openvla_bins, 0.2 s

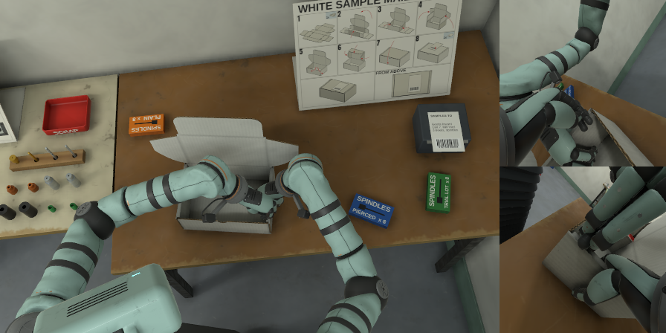R 56 99 1249, 16 43 89, -98 -5 20, 5, tips 13 32 104, 17 49 104, 4 50 104. L 36 117 1167, 16 43 89, -97 -9 22, 0, tips 12 -56 96, 17 -35 101, 4 -33 99. Base. Camera 1189, -9 -43 -90

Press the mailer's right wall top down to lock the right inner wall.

128 128 128 128 128 128 0 128 128 128 128 128 128 128 128 128 128 123 118 128 128 128 32 126 162 141 130 105 136 128 108 132 128 128 128
